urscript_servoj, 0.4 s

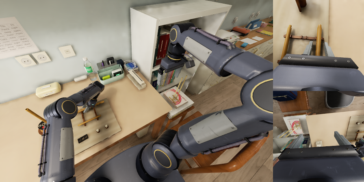R joints -14 -9 -25 95 -23 90 -11, 318 -387 1102, 0 0 -100, 0 100 0, 110. L joints -17 82 10 48 -65 91 -44, 598 105 785, 0 67 -74, 100 0 0, 39. Torso joints 468. Base. Camera 41 -39 1478, 57 -32 -76, -49 -87 0
servoj([-0.2483, -0.1539, -0.4286, 1.6520, -0.4072, 1.5654, -0.1883]) # right
rq_move(0) # right
servoj([-0.2967, 1.4246, 0.1795, 0.8384, -1.1372, 1.5879, -0.7665]) # left
rq_move(163) # left
set_torso([0.468])
set_base([0.000, 0.000, 0.0000])

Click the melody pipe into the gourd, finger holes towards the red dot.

servoj([-0.2982, 1.4262, 0.1791, 0.8346, -1.1367, 1.5899, -0.7678]) # left
rq_move(254) # left
